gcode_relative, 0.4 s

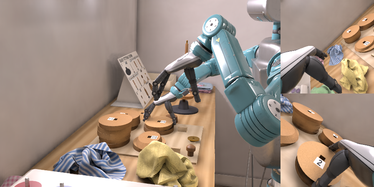R 529 -135 819, 5 19 -98, 100 2 5, 96, tips 15 -20 119, 21 113 121, 4 107 124. L 409 319 1052, 0 0 -100, -100 0 0, 96, tips 15 12 123, 21 -106 124, 4 -106 125. Base. Camera 313 1260 1289, 21 -95 -24, -98 -22 2

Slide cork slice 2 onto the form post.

T1 G91 G1 X0.1 Y-0.6 Z13.9 A0.0 B0.0 C0.0 S85.8
T1 M100 (thumb) 0.1 2.8 0.1
T1 M100 (index) -0.4 -1.0 0.0
T1 M100 (middle) 0.0 -1.1 -0.5
